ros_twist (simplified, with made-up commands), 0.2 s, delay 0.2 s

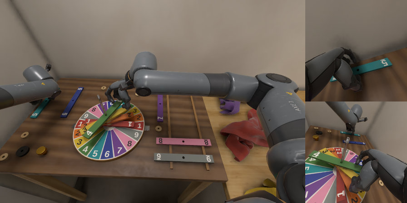R 524 35 110, -19 17 -97, 77 64 -4, 25, tips 17 18 108, 26 75 109, 6 44 74, -13 40 66. L 734 422 20, 27 -5 -96, -7 -100 3, 24, tips 17 -19 108, 26 -74 109, 6 -43 74, -13 -40 66. Base. Camera 129 -17 525, 67 -15 -73, -22 -98 0

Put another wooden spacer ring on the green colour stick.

right_twist: {linear: {x: -0.075, y: -0.142, z: -0.051}, angular: {x: 0.02, y: 0.06, z: 0.94}}
right_gripper: {position: 0.024}
right_thumb: {thumb_x: 0.000, thumb_y: 0.000, thumb_z: 0.000}
right_index: {index_x: 0.000, index_y: 0.000, index_z: 0.000}
right_middle: {middle_x: 0.000, middle_y: 0.000, middle_z: 0.000}
right_ring: {ring_x: 0.000, ring_y: 0.000, ring_z: 0.000}
left_twist: {linear: {x: 0.000, y: 0.000, z: 0.000}, angular: {x: 0.00, y: 0.00, z: 0.00}}
left_gripper: {position: 0.024}
left_thumb: {thumb_x: 0.000, thumb_y: 0.000, thumb_z: 0.000}
left_index: {index_x: 0.000, index_y: 0.000, index_z: 0.000}
left_middle: {middle_x: 0.000, middle_y: 0.000, middle_z: 0.000}
left_ring: {ring_x: 0.000, ring_y: 0.000, ring_z: 0.000}
cmd_vel: {linear: {x: 0.000, y: 0.000}, angular: {z: 0.00}}
